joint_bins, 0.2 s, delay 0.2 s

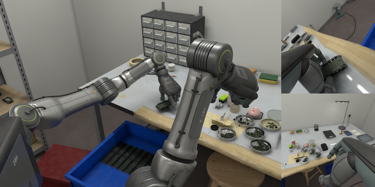R joints 94 7 63 34 -105 46, 761 83 394, -9 47 -88, 99 10 -4, 37, tips 18 17 148, 18 93 149, 7 52 89, -12 48 79, -25 46 71. L joints 52 58 37 77 -103 -85, 672 648 9, 0 0 -100, -42 91 0, 22, tips 20 -27 128, 21 -81 129, 8 -52 84, -12 -48 75, -25 -47 68. Torso joints 489. Camera 500 -600 837, 3 86 -51, 99 -8 -8

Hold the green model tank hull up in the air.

113 124 129 134 149 129 83 128 128 128 128 128 128 128 128 129 128 128 128 128 128 128 122 127 165 126 142 183 14 128 128 128 128 128 128 128 128 125 128 127 126 127 128 126 128
